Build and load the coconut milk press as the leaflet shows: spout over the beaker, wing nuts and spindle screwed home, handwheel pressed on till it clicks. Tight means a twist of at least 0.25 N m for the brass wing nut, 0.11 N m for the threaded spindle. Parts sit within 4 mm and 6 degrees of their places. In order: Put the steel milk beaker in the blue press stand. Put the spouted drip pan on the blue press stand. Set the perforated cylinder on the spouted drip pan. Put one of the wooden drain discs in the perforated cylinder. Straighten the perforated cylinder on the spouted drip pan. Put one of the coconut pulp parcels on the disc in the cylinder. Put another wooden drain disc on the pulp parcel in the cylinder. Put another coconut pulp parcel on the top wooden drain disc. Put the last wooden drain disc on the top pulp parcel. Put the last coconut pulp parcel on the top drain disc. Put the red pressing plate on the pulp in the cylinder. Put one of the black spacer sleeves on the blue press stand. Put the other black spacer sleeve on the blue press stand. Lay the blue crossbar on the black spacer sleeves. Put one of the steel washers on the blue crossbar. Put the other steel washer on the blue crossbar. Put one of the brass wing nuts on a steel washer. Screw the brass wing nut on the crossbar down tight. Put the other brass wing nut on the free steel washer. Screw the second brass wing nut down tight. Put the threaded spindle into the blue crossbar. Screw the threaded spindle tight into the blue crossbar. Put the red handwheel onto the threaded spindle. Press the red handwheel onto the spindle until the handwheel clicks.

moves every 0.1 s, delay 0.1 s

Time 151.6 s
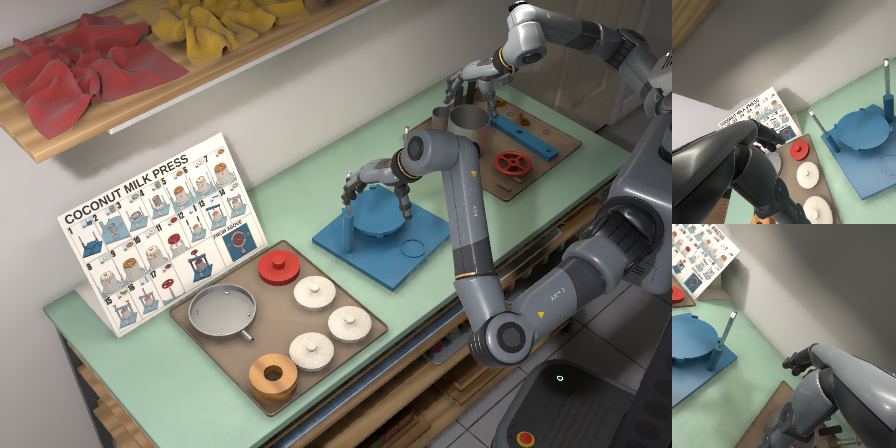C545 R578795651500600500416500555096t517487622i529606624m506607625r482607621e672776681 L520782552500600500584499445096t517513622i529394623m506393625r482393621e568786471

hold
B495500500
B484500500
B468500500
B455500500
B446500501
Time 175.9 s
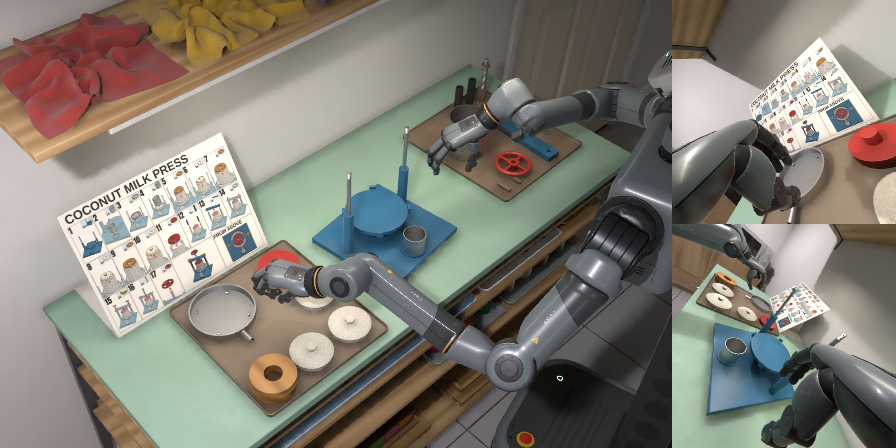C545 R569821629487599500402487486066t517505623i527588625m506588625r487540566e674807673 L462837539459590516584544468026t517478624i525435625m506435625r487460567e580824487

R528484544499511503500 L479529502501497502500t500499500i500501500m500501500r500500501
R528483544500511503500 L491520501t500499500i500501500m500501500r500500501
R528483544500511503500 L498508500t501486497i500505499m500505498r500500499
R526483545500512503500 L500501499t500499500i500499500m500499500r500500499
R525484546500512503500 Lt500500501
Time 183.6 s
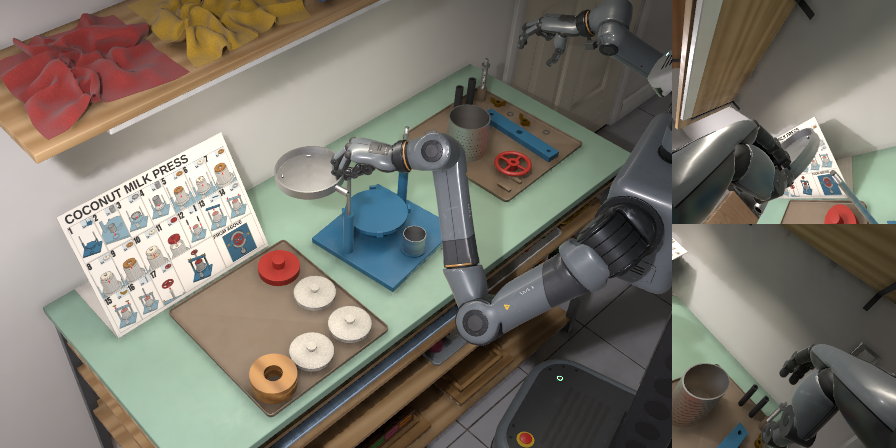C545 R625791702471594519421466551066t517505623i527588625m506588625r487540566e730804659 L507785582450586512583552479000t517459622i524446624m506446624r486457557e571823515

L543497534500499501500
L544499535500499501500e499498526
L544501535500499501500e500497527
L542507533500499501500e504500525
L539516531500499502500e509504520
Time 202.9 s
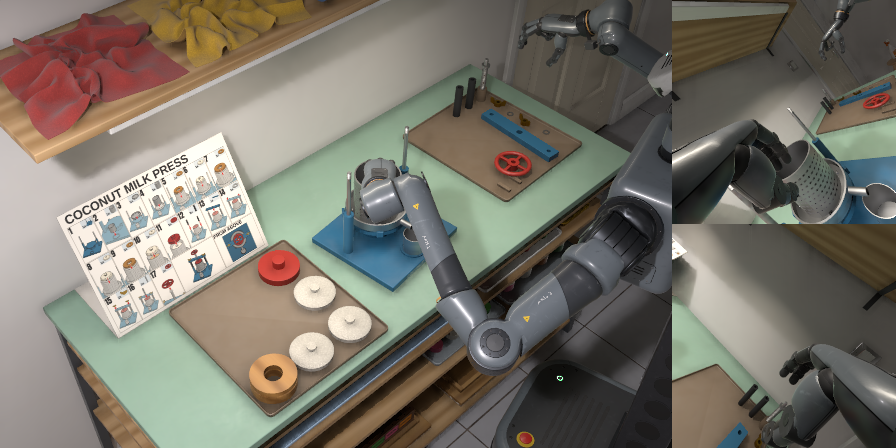C545 R625791702471594518421466551066t517505623i527588625m506588625r487540566e730804659 L524807584498591542500542409026t517475624i525432624m506432625r487460567e573799471

L498510452497492500500e530493468
L489517456497492499500e526498476
L482523459497492499500e521502484
L475527464497492499500
L471529469497493500500
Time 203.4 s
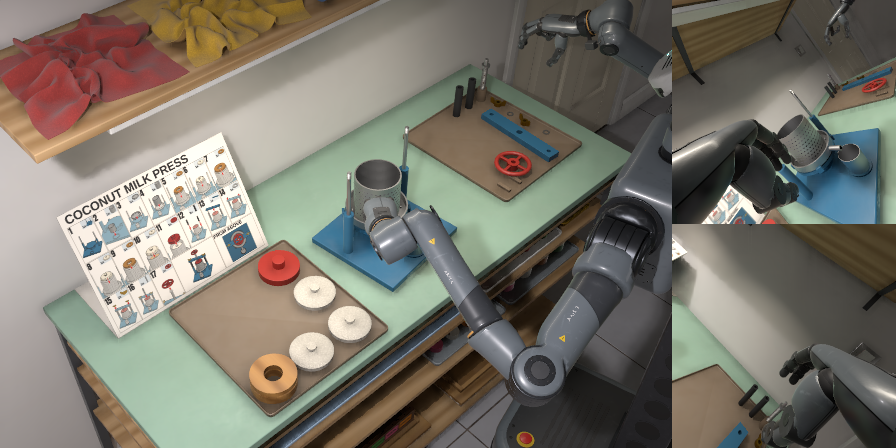C545 R625791702471594518421466551066t517505623i527588625m506588625r487540566e730804659 L520815560493593537514537408026t517475624i525432624m506432625r487460567e586799459

L470531471497493500500
L471531473497493499500
L471530473497492500500
L472527475497493500500
L478523479498494500500
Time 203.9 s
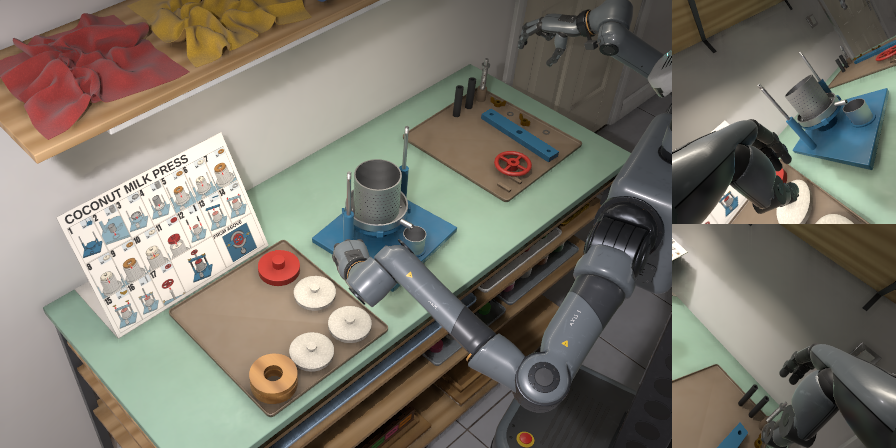C545 R625791702471594519421466551066t517505623i527588625m506588625r487540566e730804659 L504831545489594531527533409026t517475624i525432624m506432625r487460567e586803460

L484517485499496500500
L492508492499498500500
L497502497
hold
hold
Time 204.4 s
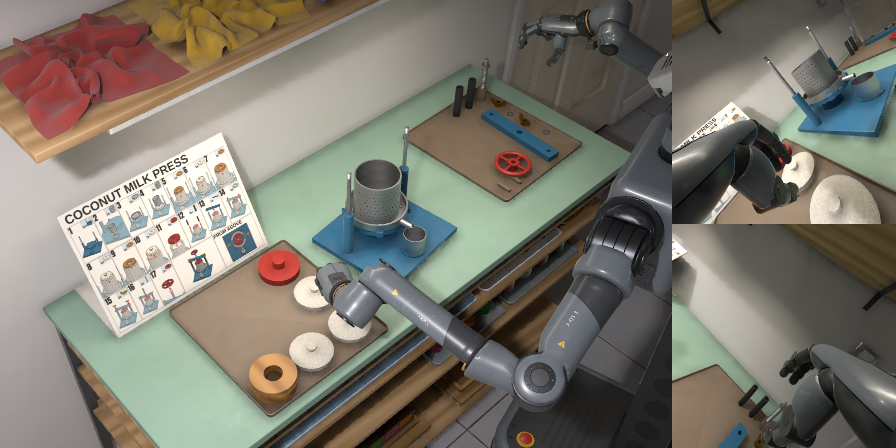C545 R625791702471594519421466551066t517505623i527588625m506588625r487540566e730804659 L498837539488595529531531410026t517475624i525432624m506432625r487460567e586804461

L500499500e500496498
R500495500e500495500 L500495500e500492498
R500488500e500488500 L500488500e500487499
R500481500e500481501 L500481500e500481499
R500475500e499478502 L500475500e500479499
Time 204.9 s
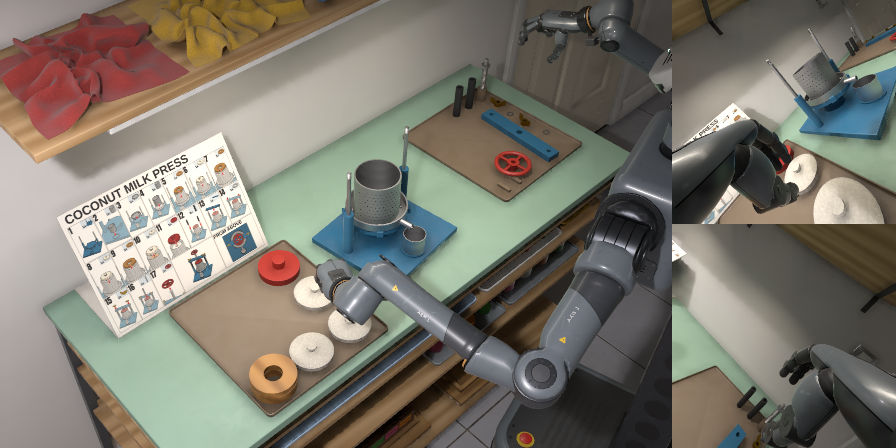C545 R625786702471594518421466551066t517505623i527588625m506588625r487540566e730800659 L498832539488595529531531410026t517475624i525432624m506432625r487460567e586798461

R501475500e498478502 L501476500e500479499
R501479500e499480500 L500479500e501480500
R500480500e500480500 L500480500e501480500
R500480500e500479500 L500479500e500480500
R500481500e500480500 L500481500e501480500
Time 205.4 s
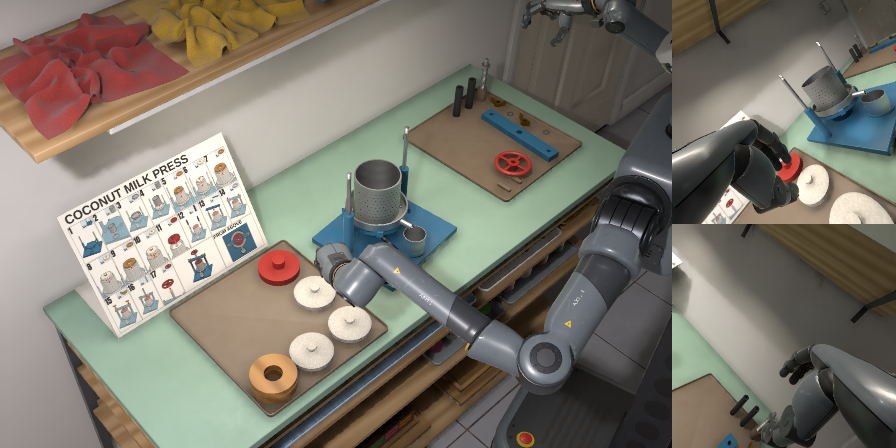C545 R625774702471594518421466551066t517505623i527588625m506588625r487540566e729788659 L498820539488595529531531410026t517475624i525432624m506432625r487460567e586787461

R500481500e500480500 L500481500e501480500
R500483500e500482499 L500483500e501481500
R500490500e501486497 L500490500e501486500
hold
hold
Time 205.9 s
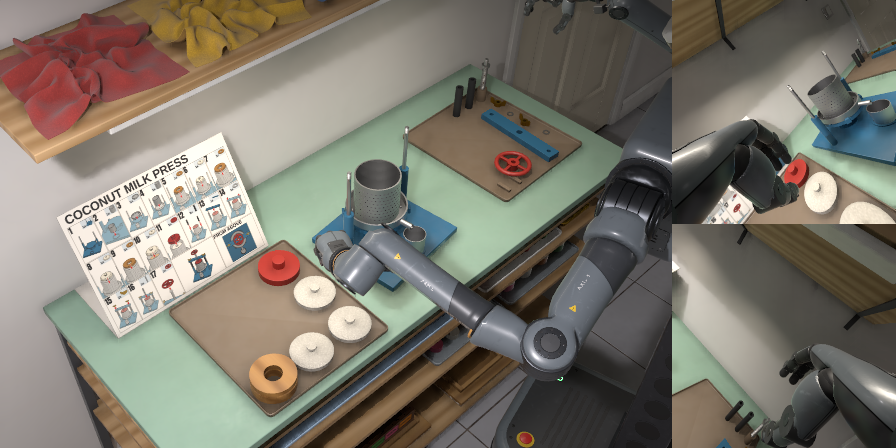C545 R625767702471594519421466551066t517505623i527588625m506588625r487540566e730780659 L498814539488595529531531410026t517475624i525432624m506432625r487460567e586779461

hold
hold
hold
B500500496
B500500487
B500500479
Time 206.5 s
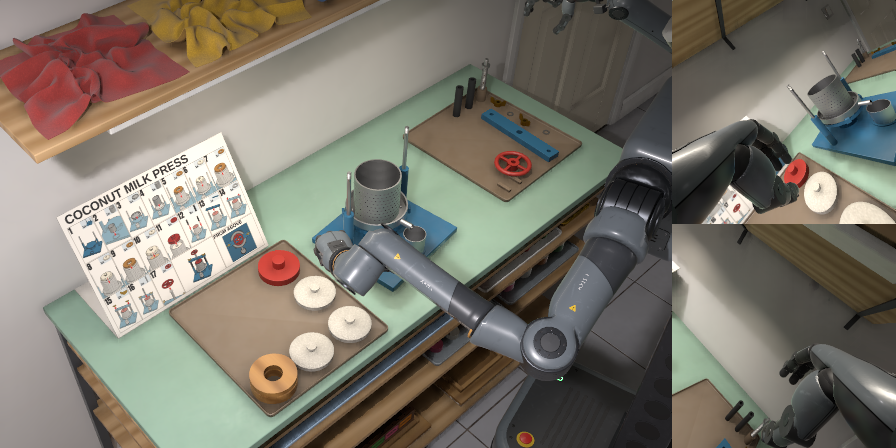C545 R625767702471594519421466551066t517505623i527588625m506588625r487540566e730781659 L498814540488595529531531410026t517475624i525432624m506432625r487460567e586779461

B500500481
hold
hold
hold
hold
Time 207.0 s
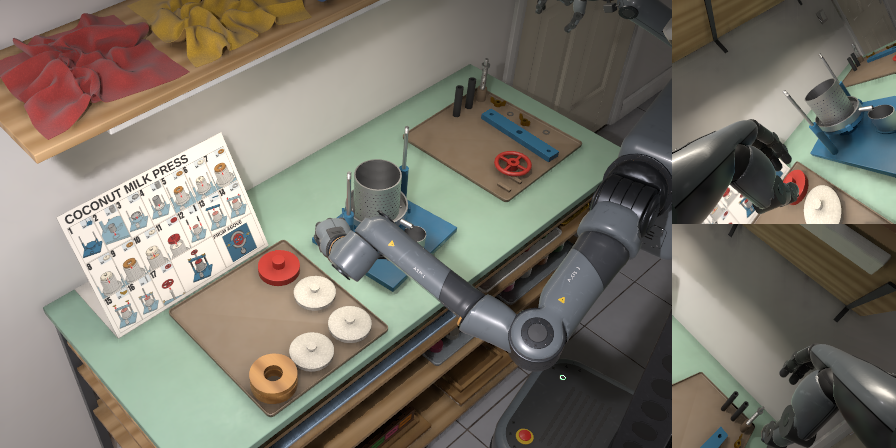C545 R632768704472594520424466555066t517505623i527588625m506588625r487540566e735781656 L497814548489595529527531409026t517475624i525432624m506432625r487460567e582779465

hold
hold
hold
hold
hold
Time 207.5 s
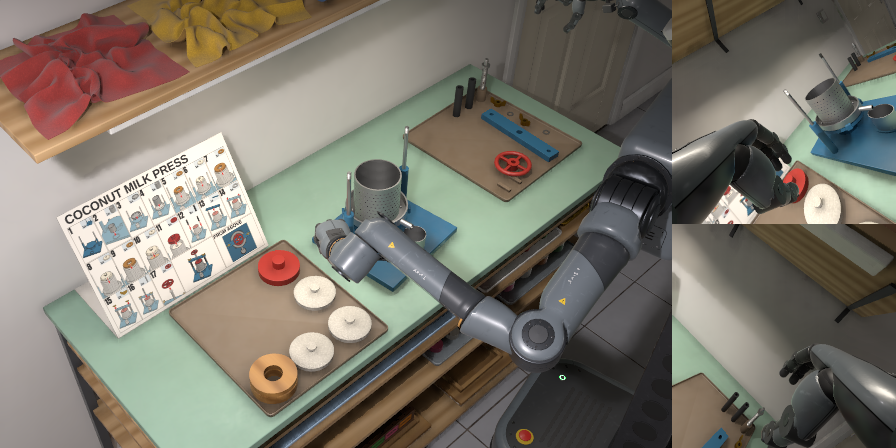C545 R632767704472594520424466555066t517505623i527588625m506588625r487540566e735780656 L497814547489595529527531409026t517475624i525432624m506432625r487460567e582779465

Lt500501500i500498501m500501500
Lt500509502i501489503m500508494
Lt500522502i502476503m500519478
Lt500531499i503469499m500521464
Lt501529496i503474496m500513462
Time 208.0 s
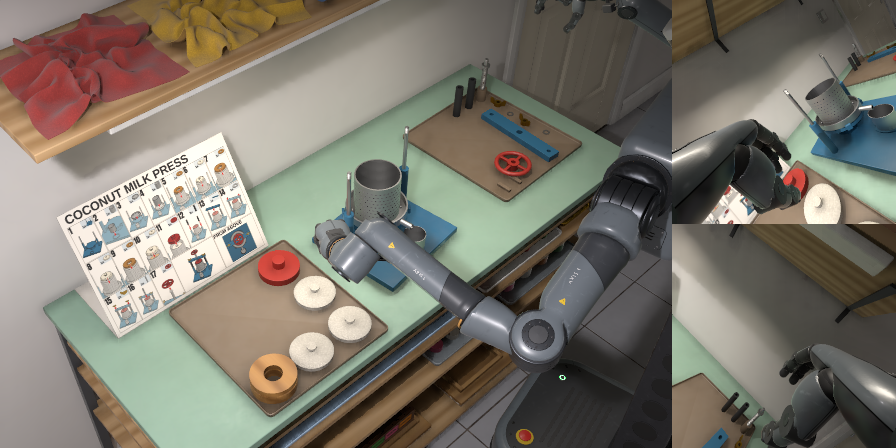C545 R632767704472594520424466555066t517505623i527588625m506588625r487540566e735780656 L497814547489595529527531409036t516483625i526420628m506441617r487460567e582779465

Lm500505473
Lm500501488
Lm500502494
Lm500501497
L499501497500499500500t500489502i500504501
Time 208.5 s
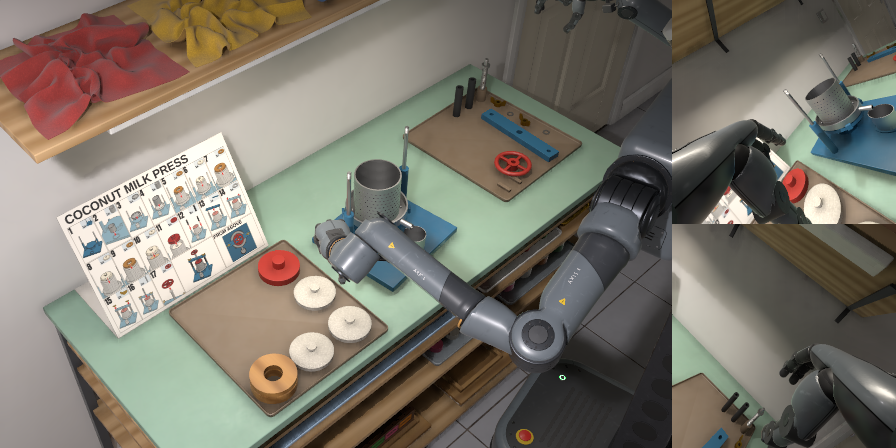C545 R632767704472594520424466555066t517505623i527588625m506588625r487540566e735780656 L497814547489595529527531409070t517512622i529395624m506455577r487460567e582779465

L493507485499497500500t499483502i499509501
L486514472498494499500t499481502i499512501
L481518463498492499500t500486500i499510499
L478521458497491499500t500488500i499509499
L478522456497491499500t500489500i499510500
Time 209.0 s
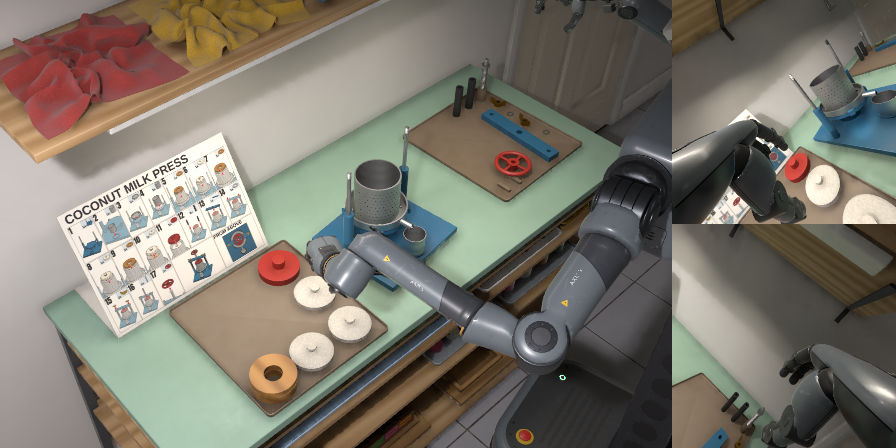C545 R632767704472594520424466555066t517505623i527588625m506588625r487540566e735781656 L491820534487596526536529411042t517492624i528410625m506456575r487460567e583780464

L477522456497491499500t500495500i499512500
L477522456496491499500t500497500i499511500e496499503
L477522456496490499500i500505500e494498504
L477521456497490499500i500503500
L478522456497490499500t500499500
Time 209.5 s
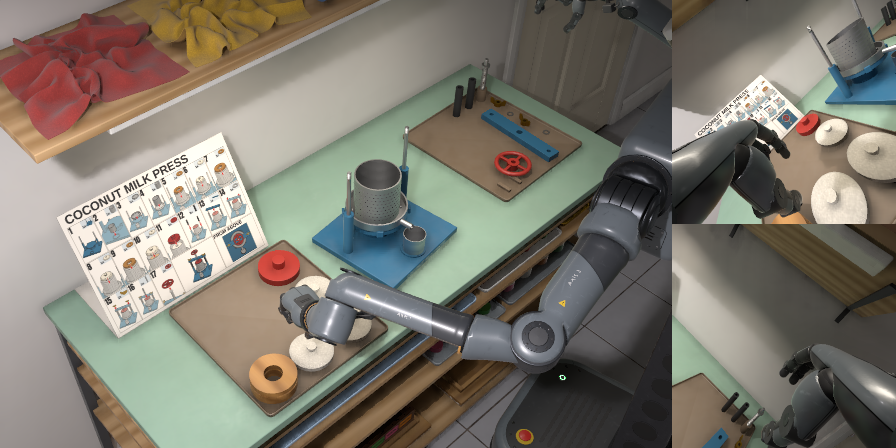C545 R632767704472594520424466555066t517505623i527588625m506588625r487540566e735781656 L478832510486597518551523417028t517484624i526423625m506456575r487460567e581781467

L478521457497491499500t500493499i499510498m500500499r500500499
L480521461497492499500t500499500i500501500m500501500r500499500
L486521474497494500500m500500501
L493519487498496500500m500500501
L497511495
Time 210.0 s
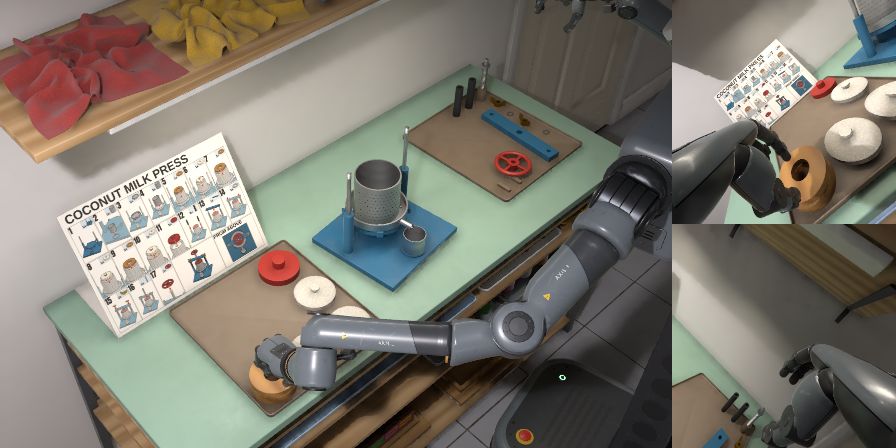C545 R632767704472594520424466555066t517505623i527588625m506588625r487540566e735781656 L469844492486598512563518424024t517482624i526426625m506456575r487459567e574782475

hold
Lr500501500
hold
hold
hold
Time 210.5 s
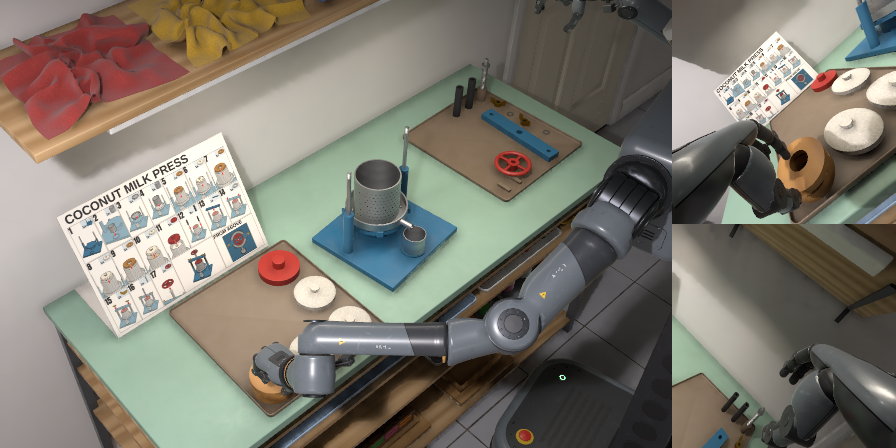C545 R632767704472594520424466555066t517505623i527588625m506588625r487540566e735781656 L468845491486598511563518425025t517483624i526425625m506456575r487460567e573783476

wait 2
L501508501
L502515501500501500500
L501517501
L500515500
L500509500
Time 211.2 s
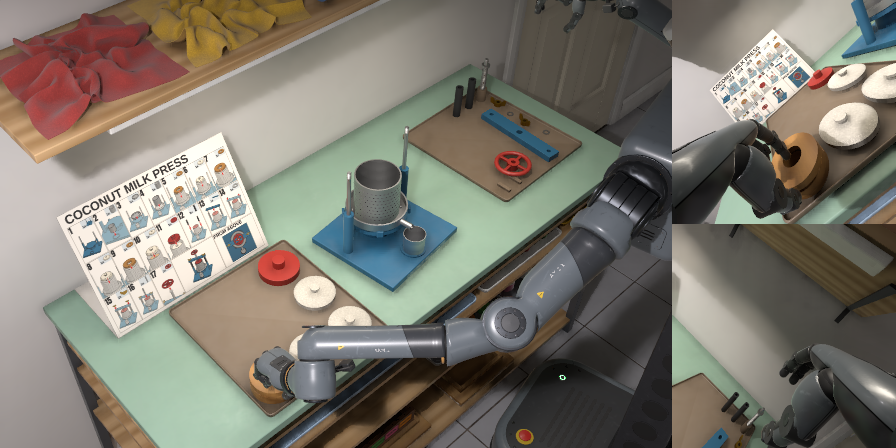C545 R632767704472594520424466555066t517505623i527588625m506588625r487540566e735781656 L469851491486598512563518424025t517483624i526425625m506456575r487460567e572785479

hold
hold
Lt500497500i500503500
L500500500t500495500i500505500
Lt500495500
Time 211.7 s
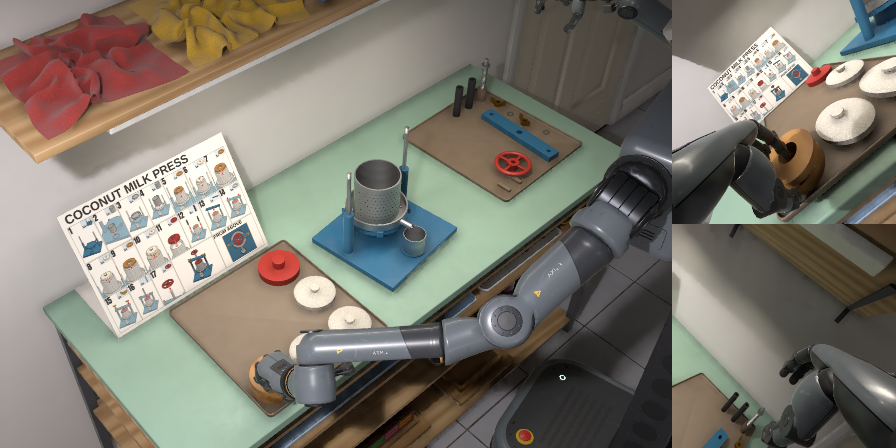C545 R632767704472594520424466555066t517505623i527588625m506588625r487540566e735781656 L469853491486598511563518424024t517481624i526426625m506456575r487460567e571785480

Lt500495500i500505500
Lt500501500i500505500
Li500505500
Li499506500
Li499506500
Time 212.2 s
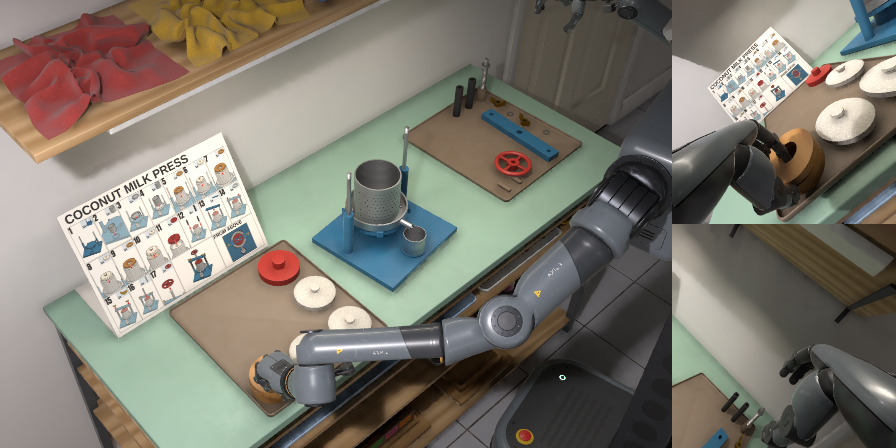C545 R632767704472594520424466555066t517505623i527588625m506588625r487540566e735781656 L469853491486598511563518424018t517479624i525434625m506456575r487460567e571785480

Li499506500
Lt500498500i500502500
Lt501493499i500505498m500500499r500500499
Lt501488498i499508497m500500497r500500497
Lt501487498i499510496
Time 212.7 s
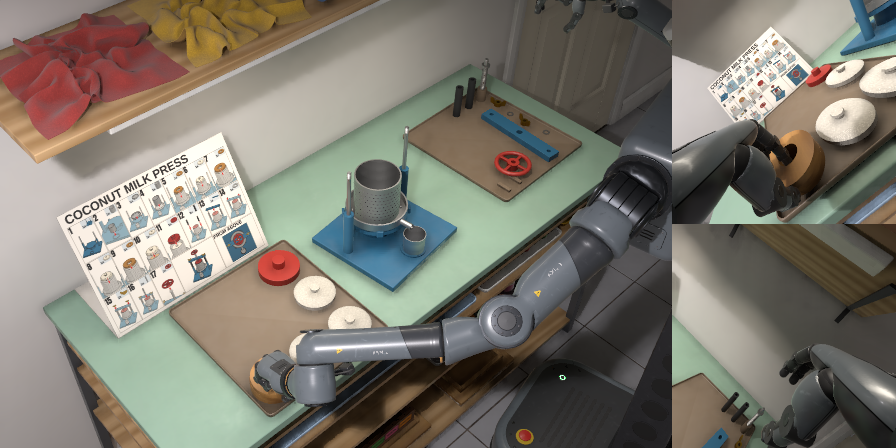C545 R632767704472594520424466555066t517505623i527588625m506588625r487540566e735781656 L469853491486598511563518424016t517479624i525438625m506456575r487460566e571785480

Lt501489498m500500497r500500497
Lt502488498i499511496m500500497r500500497
Lm500500497r500500497
Lm500500497r500500497
L500499500
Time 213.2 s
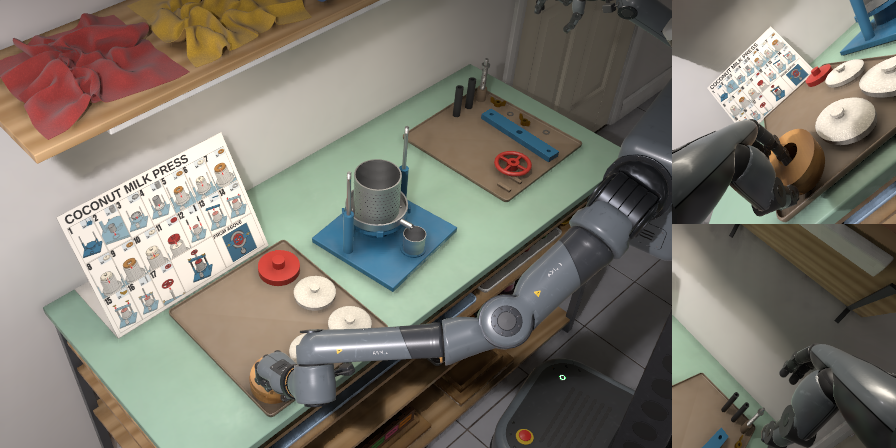C545 R632767704472594520424466555066t517505623i527588625m506588625r487540566e735781656 L469853491486598511563518424014t516478623i525439625m506456570r487460561e571785480

L500496500m500500497r500500497
L500491500
L501484500
L503478501499501500500m500500497r500499499
L508471508497503500500e513489477
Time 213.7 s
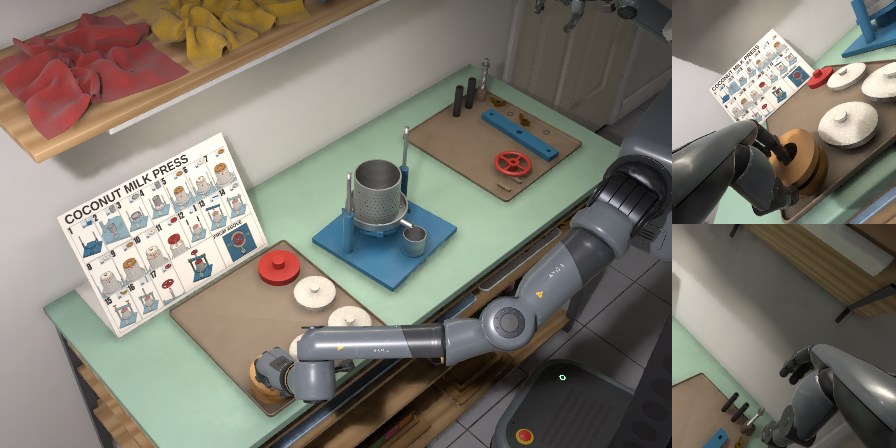C545 R632767704472594520424466555066t517505623i527588625m506588625r487540566e735781656 L469848491486598511563518424014t516478624i525439625m506456567r487460558e574783476

L515465516495506499500
L522460522494508499500t503488498m500499499r500499499
L524457525493509499500
L526456527493510498500
L525456526493511498500i499510497r500499499
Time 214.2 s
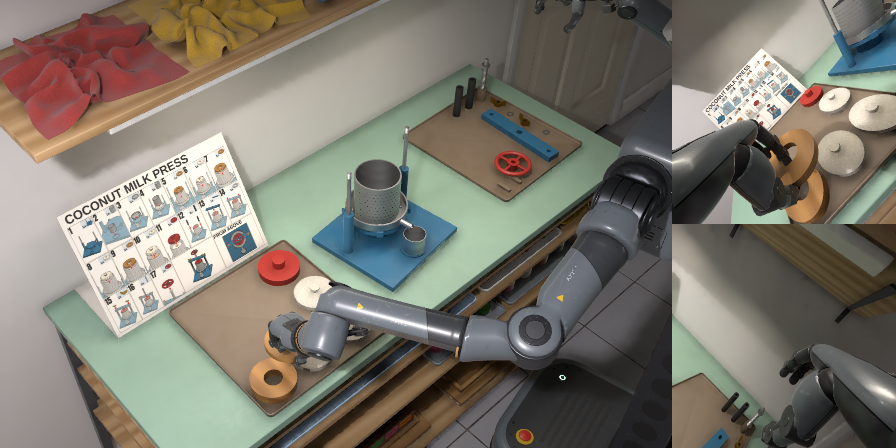C545 R632767704472594520424466555066t517505623i527588625m506588625r487540566e735781656 L477830499487599503554509416014t516478624i525439625m506455564r487459557e581775464

L525456526493511498500
L525456526493510498500e502471491
L526456528492510498500
L526459530492511498500
L526465535492511499500
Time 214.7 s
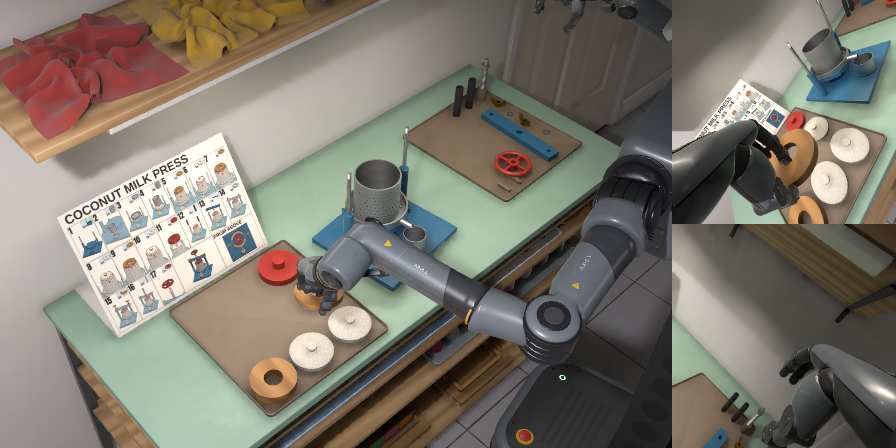C545 R632767704472594520424466555066t517505623i527588625m506588625r487540566e735780656 L491807514489599491537496407014t516477624i525438625m506455564r486458556e583761458

L525471540492511499500
L524480546492511499500e486474510
L523488550492511500500
L523495551492510501500
L522498552493510501500
